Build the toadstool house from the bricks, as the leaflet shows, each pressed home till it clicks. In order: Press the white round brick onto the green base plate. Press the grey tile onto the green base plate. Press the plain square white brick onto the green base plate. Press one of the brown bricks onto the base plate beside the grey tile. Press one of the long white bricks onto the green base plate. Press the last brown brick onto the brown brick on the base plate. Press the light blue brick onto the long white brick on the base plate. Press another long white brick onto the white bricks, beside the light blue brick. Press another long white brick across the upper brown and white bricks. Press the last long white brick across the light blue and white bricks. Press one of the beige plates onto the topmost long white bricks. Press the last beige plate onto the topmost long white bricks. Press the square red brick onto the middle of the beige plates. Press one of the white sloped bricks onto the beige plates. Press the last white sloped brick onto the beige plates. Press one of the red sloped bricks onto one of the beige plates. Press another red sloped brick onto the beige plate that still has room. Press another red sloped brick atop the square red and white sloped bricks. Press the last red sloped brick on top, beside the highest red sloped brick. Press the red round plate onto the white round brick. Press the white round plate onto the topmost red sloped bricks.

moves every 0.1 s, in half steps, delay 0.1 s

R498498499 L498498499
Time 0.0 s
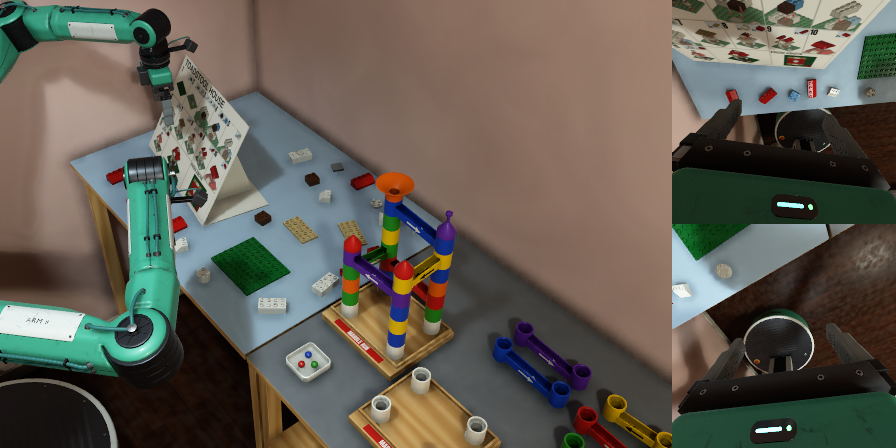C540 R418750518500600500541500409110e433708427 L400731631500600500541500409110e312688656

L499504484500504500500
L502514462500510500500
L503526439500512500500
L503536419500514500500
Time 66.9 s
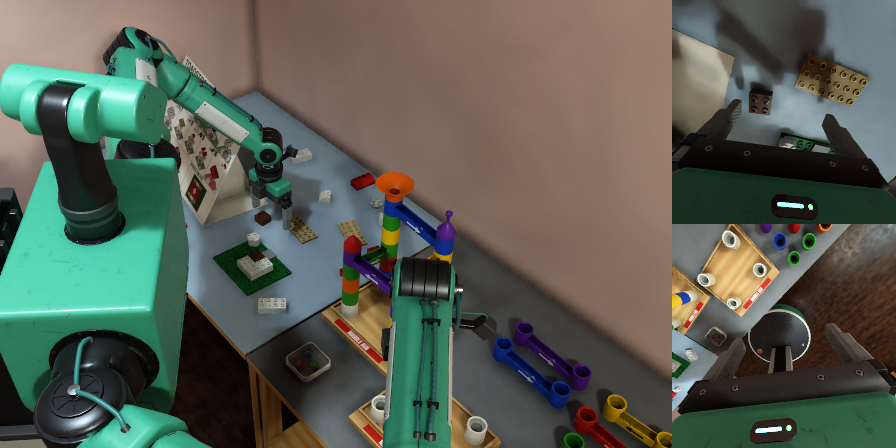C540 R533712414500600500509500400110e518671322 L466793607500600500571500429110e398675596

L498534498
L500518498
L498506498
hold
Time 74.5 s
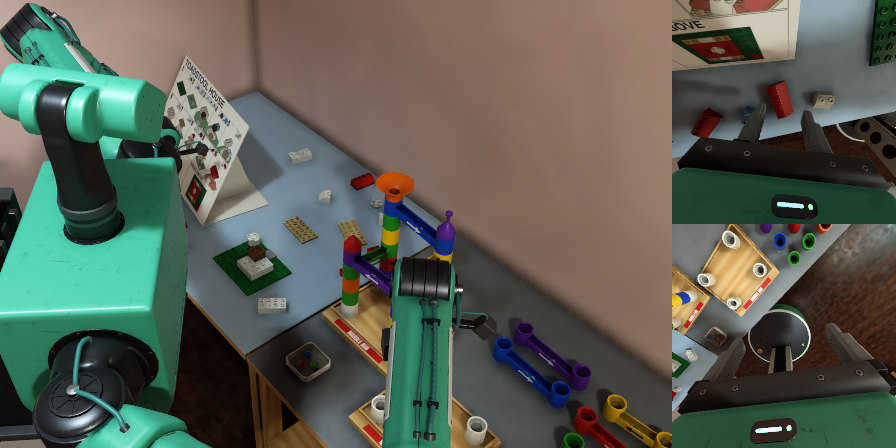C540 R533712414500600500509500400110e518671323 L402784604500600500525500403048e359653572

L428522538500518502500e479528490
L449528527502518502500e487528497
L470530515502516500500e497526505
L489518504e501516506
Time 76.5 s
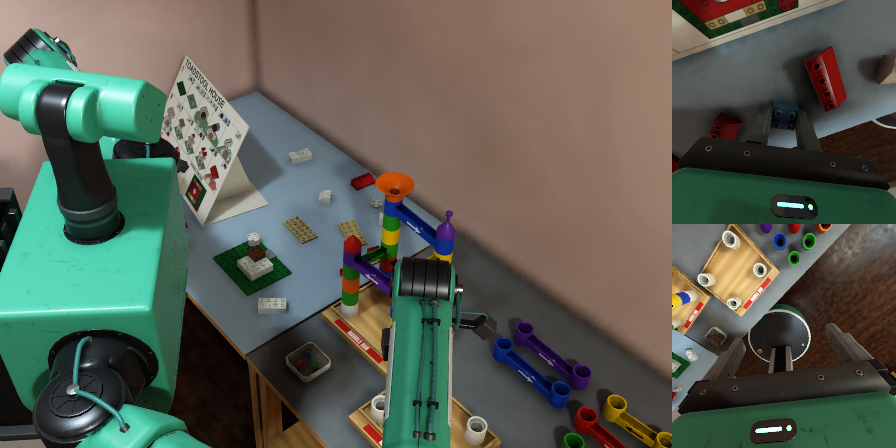C540 R533712414500600500509500400110e518671323 L388800612500600500507500400030e357667573

L498492498
L498464498
L501436496
L515428484500492500500
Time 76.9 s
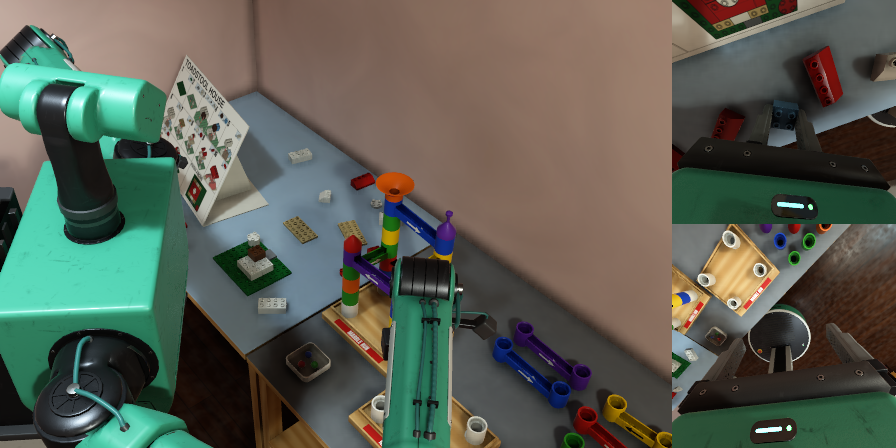C540 R533712414500600499509499400110e518671323 L388795612500600500507500400030e356664572

L535438472500484500500
L558458457500480500500e517462502
L578476444498480500500e526476515
L587486438498482500500e529488522
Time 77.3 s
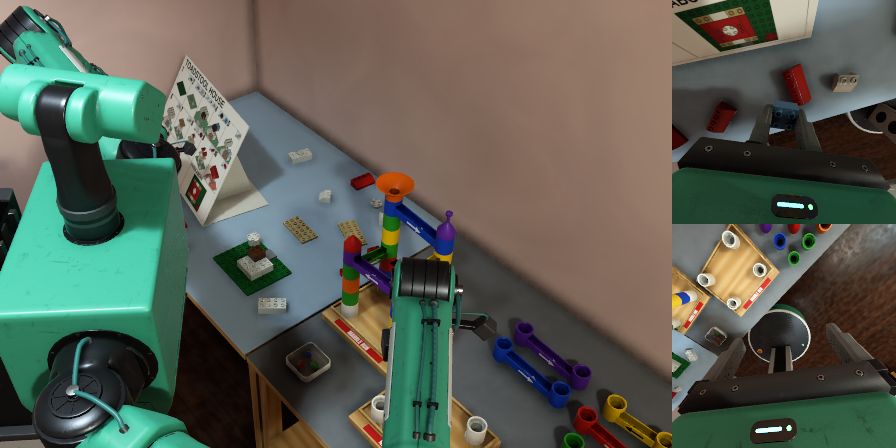C540 R533713414500600500509500400110e518671323 L398784605500600501519501402030e357654570

L588490434500482500500e530498524
L588494434500480498500e526510525
L588494436500480498500e522522526
L588492436500480500500e525530529
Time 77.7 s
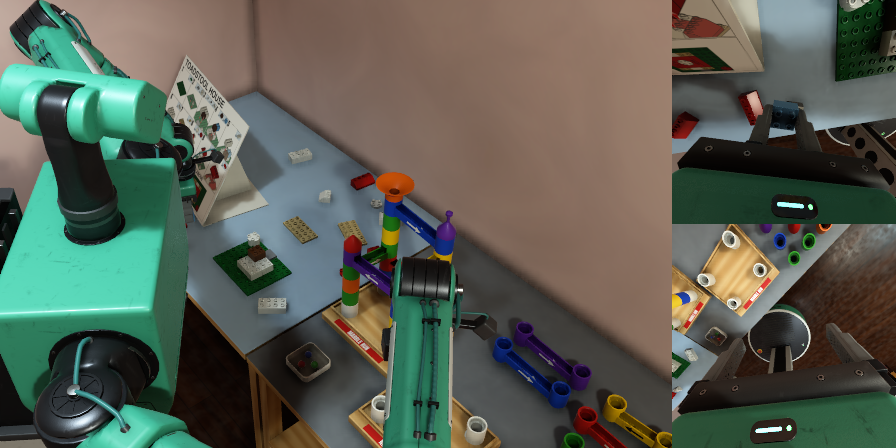C540 R533712414500600500509500400110e518671323 L418782591500600500533500405030e363653575

L586494434500480500500e530536532
L588494436500480500500e537540537
L586496436500480500500e548544541
L581502439500480500500e558548543
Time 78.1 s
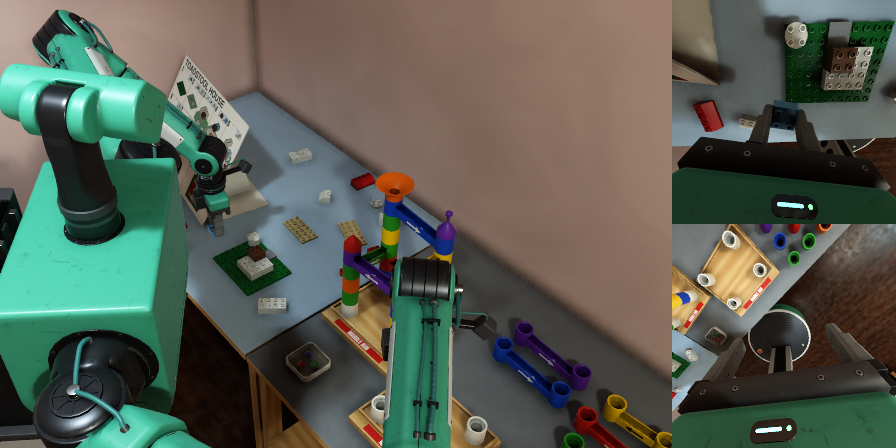C540 R533712414500600500509500400110e518671323 L437781578500600500546501411030e370661582

L572510446500480498500e564548539
L551520462500480498500e558538532
L530526477500480500500e546528525
L512518487
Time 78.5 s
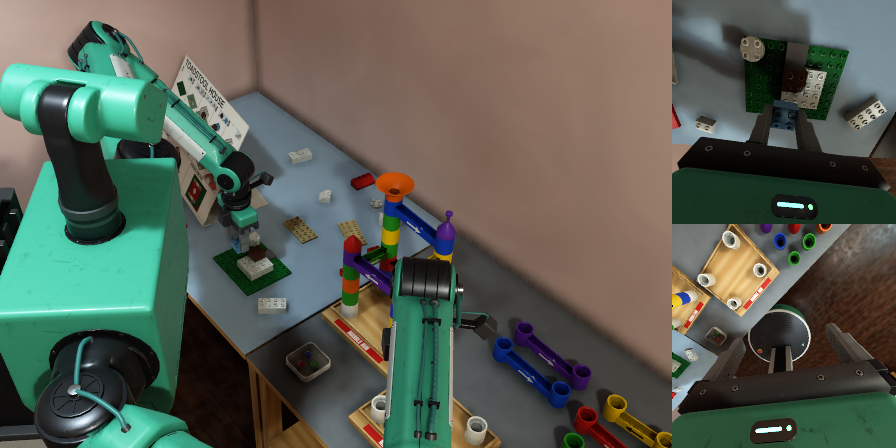C540 R533712414500600500509500400110e518671323 L450784568500600500558500418030e382670590

hold
L498498498
hold
hold
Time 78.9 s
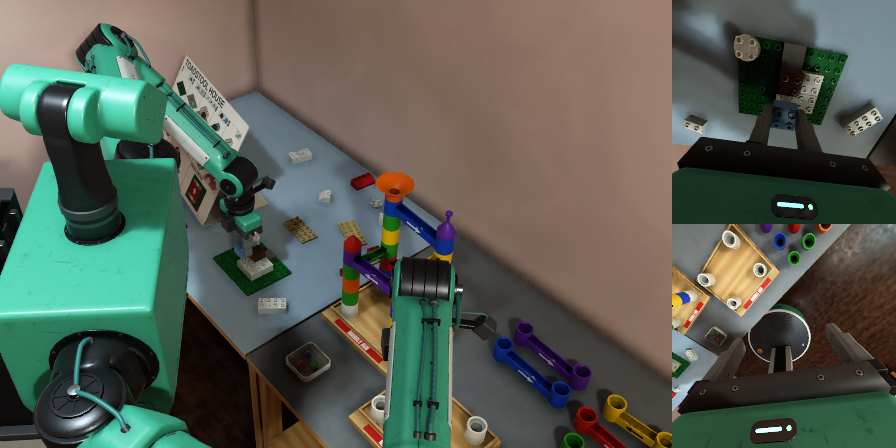C540 R533712414500600500509500400110e518671323 L452787567500600500562500421030e386672592

L500502498
L501506496
L501518496
L500528498
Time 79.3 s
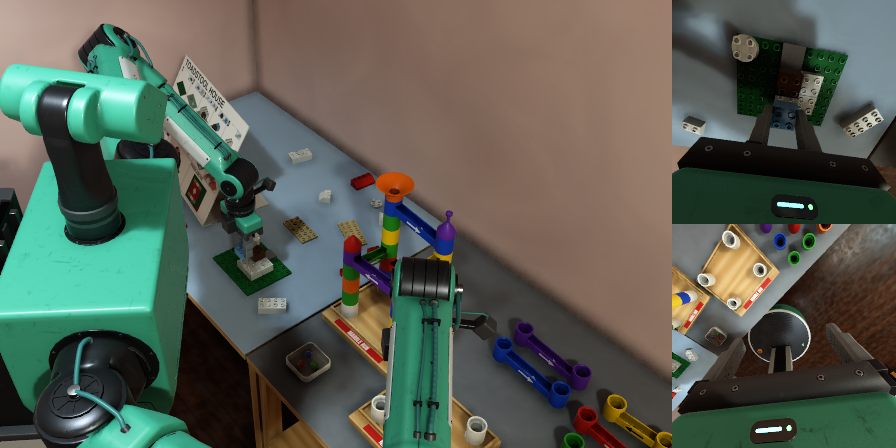C540 R533712414500600500509500400110e518671323 L453788567500600500562500421030e387672592

L502524500
L504514501
L500506502
L497502503
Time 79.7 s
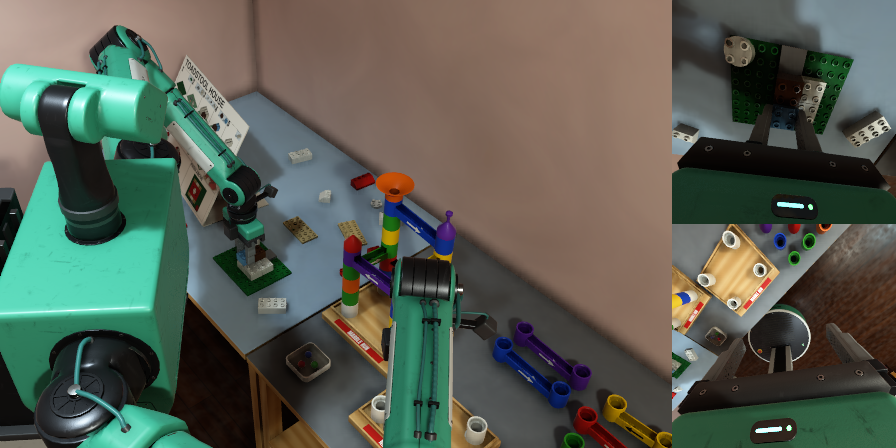C540 R533712414500600500509500400110e518671323 L453793567500600500562500421030e391674594

L498500498
L501500496
L500500498
L496500501
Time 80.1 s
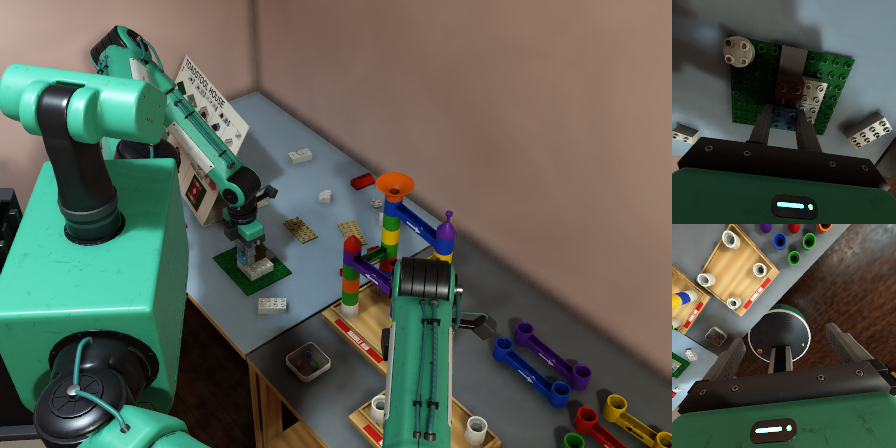C540 R533712414500600500509500400110e518671323 L453793567500600500561500421030e392674594

L496502501
L498506498
L497520497
L497534497
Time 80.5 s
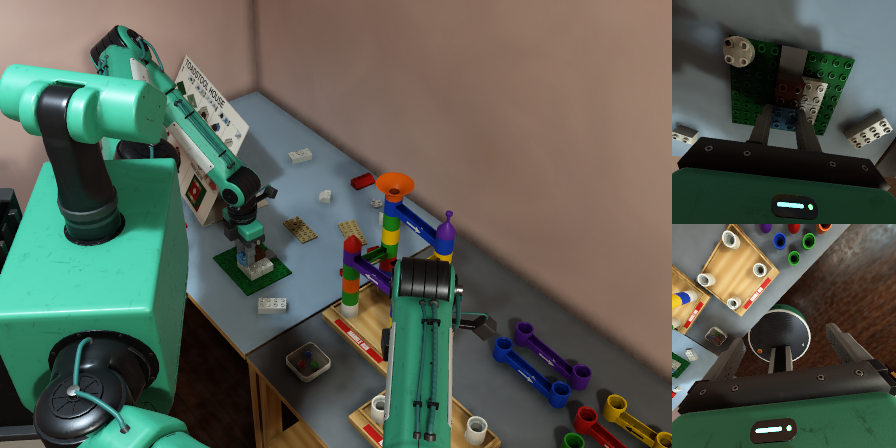C540 R533712414500600500509500400110e518671323 L453794567500600500561500421030e392674594

L498532498
hold
hold
hold
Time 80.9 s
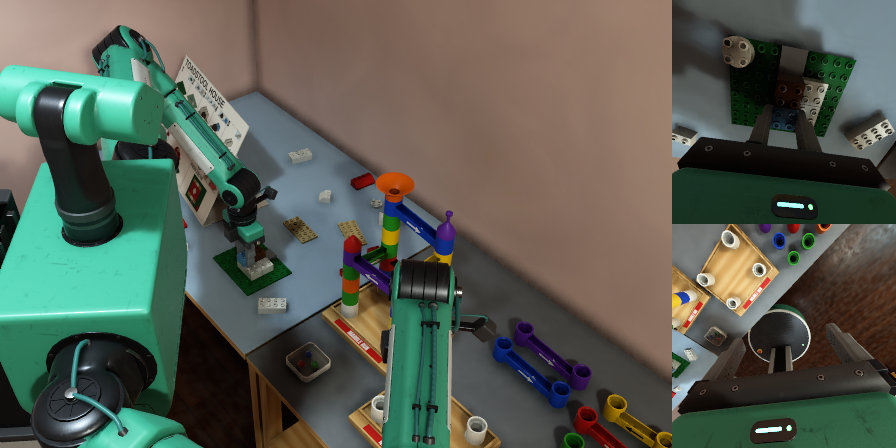C540 R533713413500600500509500400110e518671323 L453794567500600501561501421030e393674595

L498516498
L498502498
L497498497
L497498497498500500511
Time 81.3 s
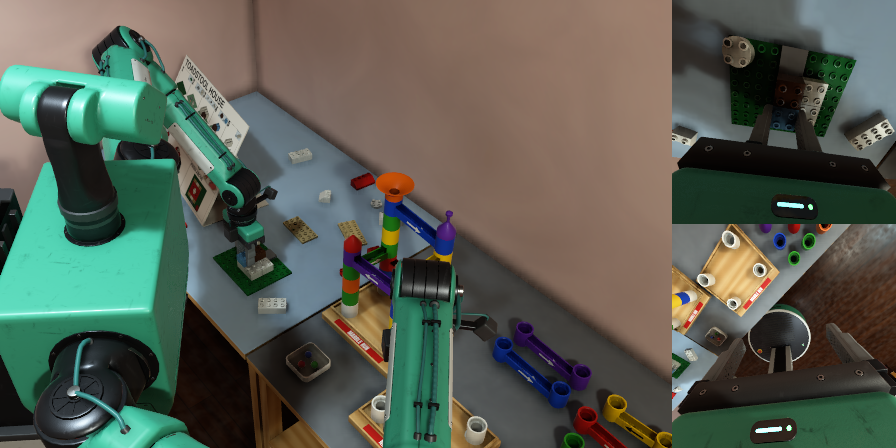C540 R533713414500600500509500400110e518671323 L453794567500600501562501421030e393674594

hold
hold
hold
hold
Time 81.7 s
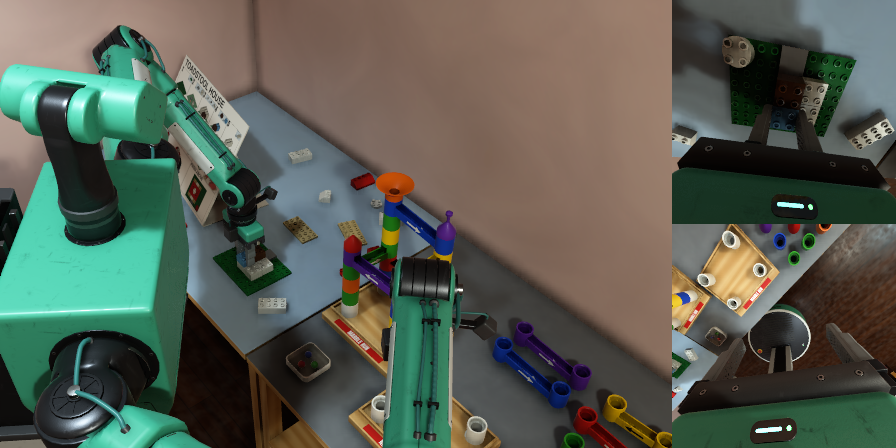C540 R533712414500600500509500400110e518671323 L453794567500600500561501421032e393674595

hold
L500492498e489504498
L498460498
L500432500500498498500
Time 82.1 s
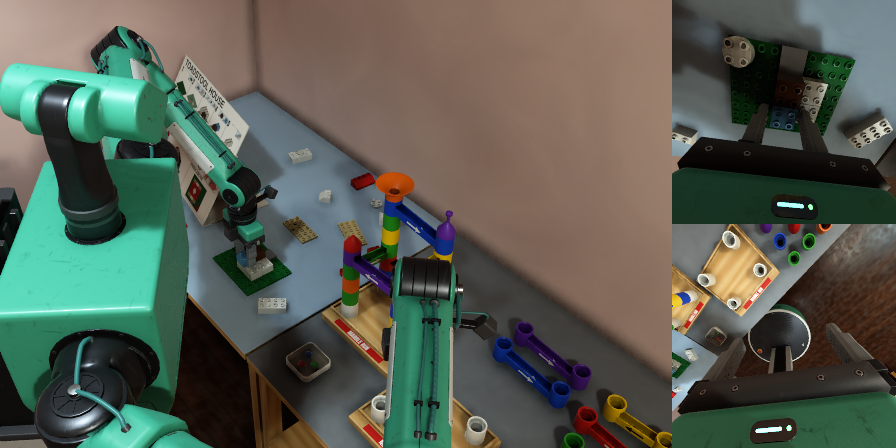C540 R533712414500600500509500400110e518671323 L453793567500600500562500421041e392675594

L511432506500490500500
L532448514500482500538
L562468530500478500500
L585484545502478500500
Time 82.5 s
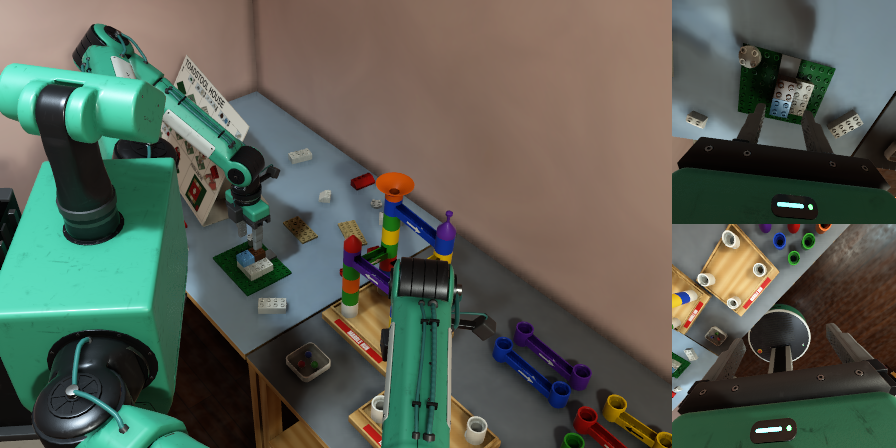C540 R533712414500600500509500400110e518671322 L456781569500600500567500426049e384672591

L596496549500478500500e571532526
L597500549500478500500e575532523
L597502551502478500500
L597504551502478500500
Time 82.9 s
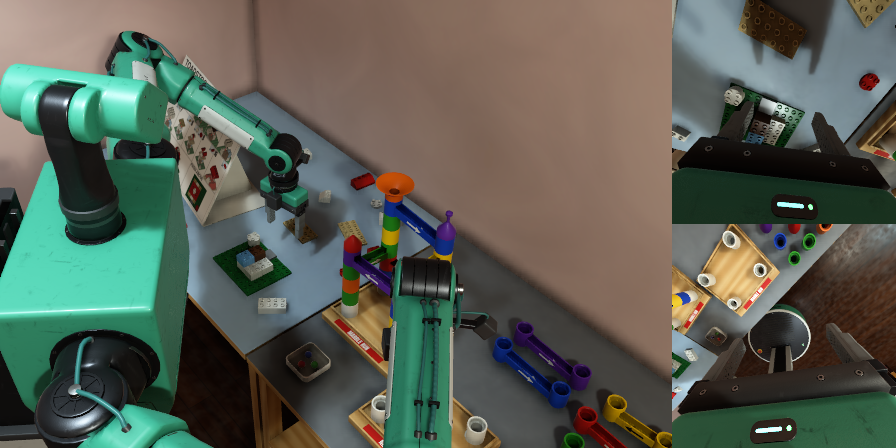C540 R533713414500600500509500400110e518671323 L479779581500600500580500440079e398678596

L599506550500478498500
L596506549500478500500
L596506549502478500500
L596506549502478500500
